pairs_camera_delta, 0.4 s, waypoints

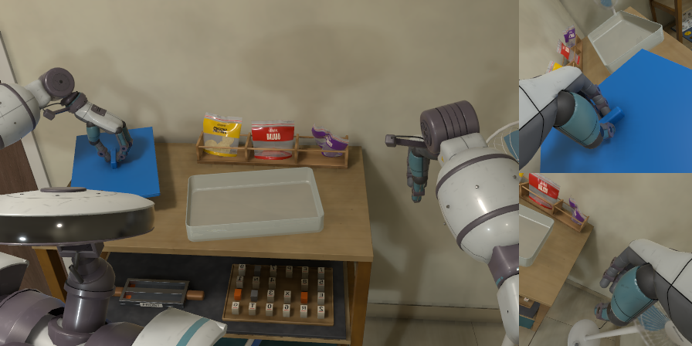R 347 31 1180, 3 82 58, 18 -57 80, 31, tips 22 32 153, 30 84 155, 6 83 154. L -426 -50 1549, 3 82 57, -100 5 -1, 9, tips 24 -45 152, 30 -77 152, 6 -73 154. Camera 947, -4 -82 -58

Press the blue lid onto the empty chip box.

R: position x=+0 y=+0 z=+0 grip=+1 thumb thumb_x=+0 thumb_y=+0 thumb_z=+0 index index_x=+0 index_y=+0 index_z=+0 middle middle_x=+0 middle_y=+0 middle_z=+0 | L: position x=+49 y=-4 z=-23 rotation rx=-0.7 ry=-13.9 rz=-10.1 grip=-9 thumb thumb_x=-1 thumb_y=-23 thumb_z=-9 index index_x=-1 index_y=+13 index_z=-4 middle middle_x=+1 middle_y=+12 middle_z=-5
